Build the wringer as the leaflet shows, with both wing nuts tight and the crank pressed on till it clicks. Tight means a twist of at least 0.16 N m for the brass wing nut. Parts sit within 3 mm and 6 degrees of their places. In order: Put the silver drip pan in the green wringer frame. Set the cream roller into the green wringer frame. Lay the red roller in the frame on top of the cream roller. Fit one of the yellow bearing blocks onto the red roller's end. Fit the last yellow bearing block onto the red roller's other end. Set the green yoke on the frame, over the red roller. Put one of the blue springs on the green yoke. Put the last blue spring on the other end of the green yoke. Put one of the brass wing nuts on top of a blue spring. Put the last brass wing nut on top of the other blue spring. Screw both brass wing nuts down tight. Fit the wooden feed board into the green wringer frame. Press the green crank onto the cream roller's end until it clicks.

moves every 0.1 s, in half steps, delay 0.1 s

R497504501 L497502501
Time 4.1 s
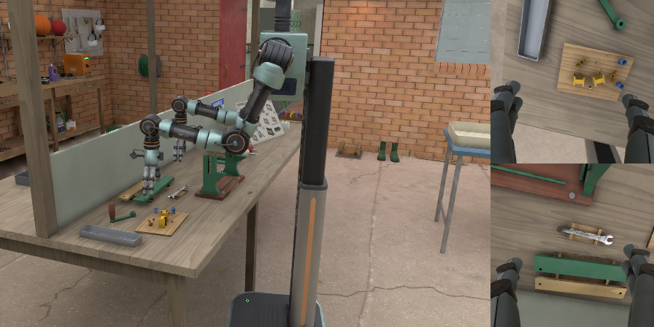C518 R425654751500600500493500400126t500425646i512574647m488574647e502607749 L413654646500600500507500600126t500575645i512426647m488426647e490606643

L497502501 B500503505
B498509515
B495517529
B492525542
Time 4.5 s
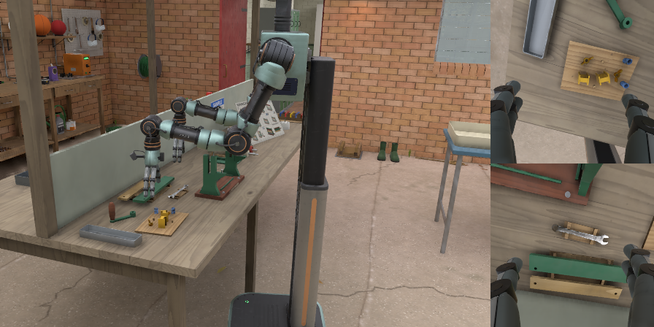C518 R424654746500600500496500400126t500425646i512574647m488574647e502607746 L415653641500600500504500600126t500575645i512426647m488426647e491606640

B489531553
B487535562
B486537567
B485539572
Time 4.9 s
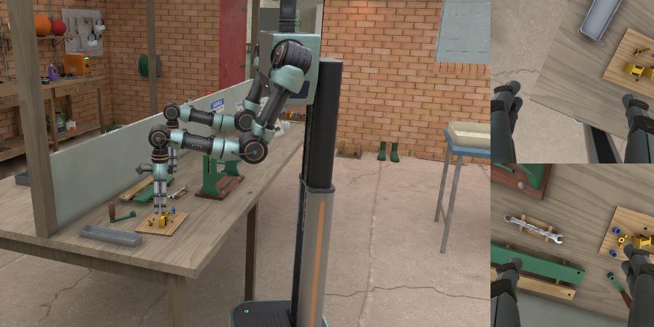C518 R421655709500600500513500401126t500425646i512574647m488574647e499607726 L430655604500600500487500599126t500575645i512426647m488426647e505606619

B485539572
B485539572
B486537567
B489532556
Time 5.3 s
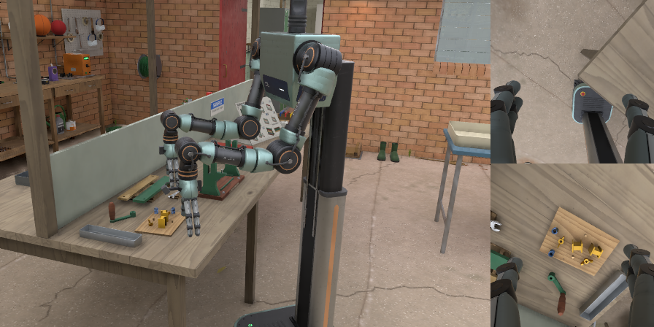C518 R428654665500600500535500406126t500425646i512574647m488574647e501607697 L460654565500600500466500594126t500575645i512426647m488426647e531606595

R496500507 B492525545
B495518534
B497510519
R498500506 B500504508
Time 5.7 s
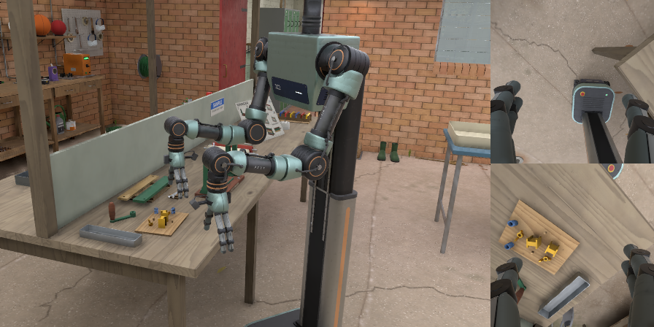C518 R436654641500600501546501411126t500425646i512574647m488574647e505607680 L480654545500600500454499589126t500575645i512426647m488426647e548606583

B504500509
B509501519
B515503532
B521505544
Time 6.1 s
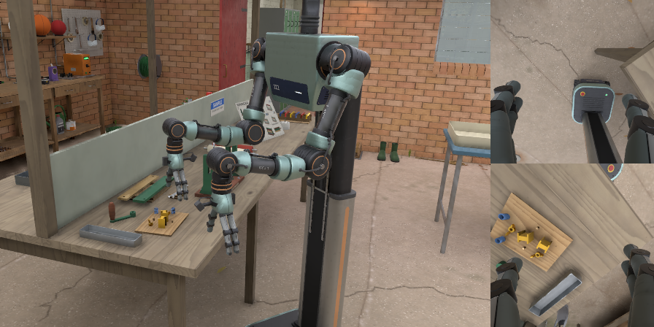C518 R435654636500600500549500413126t500425646i512574647m488574647e503607675 L482654542500600500451500587126t500575645i512426647m488426647e551606580

B524505553
B528506561
B531507568
B532508572
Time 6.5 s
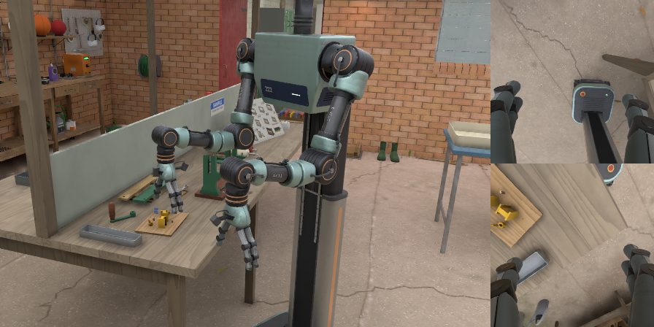C518 R432654608500600500562500422126t500425646i512574647m488574647e493607658 L493654523500600500438500579126t500575645i512426647m488426647e555606572

B534508577
B534508576
B534508575
B533508573
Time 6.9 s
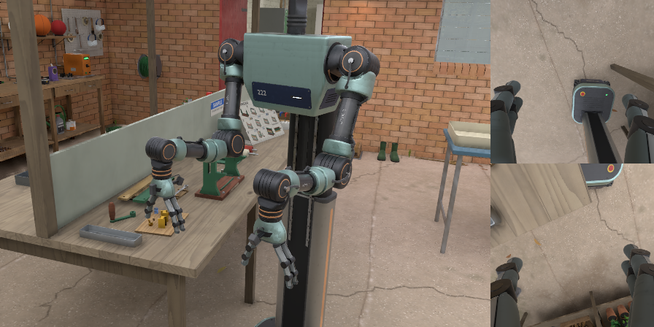C518 R436654565500600500580500440126t500425646i512574647m488574647e484607632 L517654497500600500420500560126t500575645i512426647m488426647e564606562

B531507568
B527506561
B523505553
B519504542
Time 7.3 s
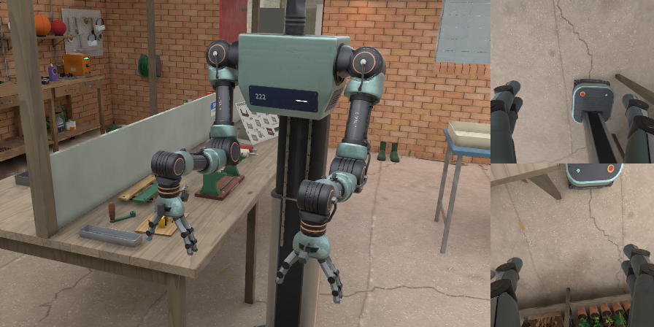C518 R446654535500600500589500455126t500425646i512574647m488574647e481607606 L538654483500600500411500545126t500575645i512426647m488426647e573606554

B515503532
B510502521
B504501509
hold
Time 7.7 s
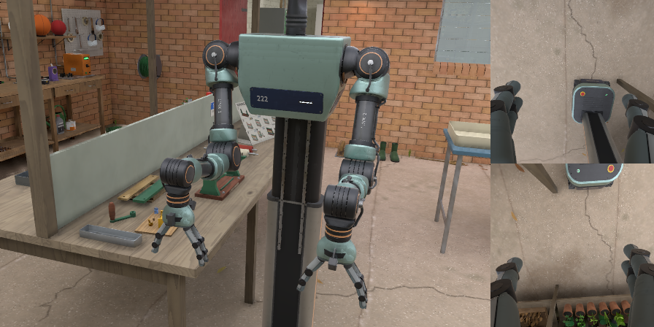C518 R455654518500600500594500465126t500425646i512574647m488574647e481607594 L551654477500600500406500535126t500575645i512426647m488426647e579606552

hold
hold
hold
hold
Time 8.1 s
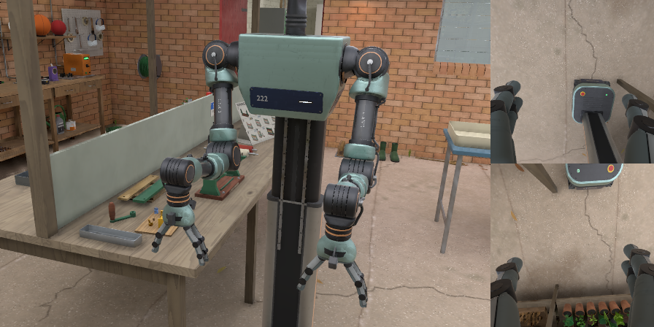C518 R455654519500600500594500465126t500425646i512574647m488574647e481607593 L551654477500600500406500535126t500575645i512426647m488426647e579606551

hold
hold
hold
hold
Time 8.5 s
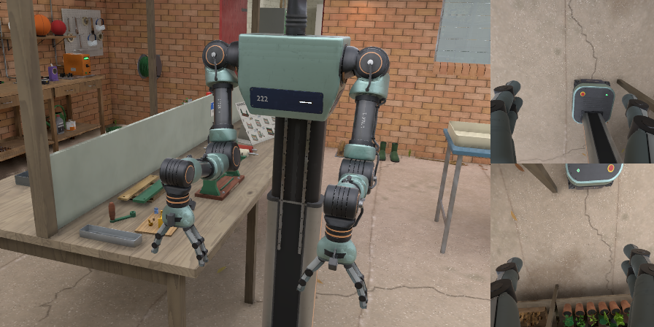C518 R455654518500600500594500465126t500425646i512574647m488574647e481607593 L551654477500600500406500535126t500575645i512426647m488426647e579606551

R495500511500504500500t500507500i500493500m500493500
R485502522500508500500t500512500i500488500m500488500
R470508541500516500500t500511500i500489500m500489500
R454512559500524500500t500509499i500490499m500490499
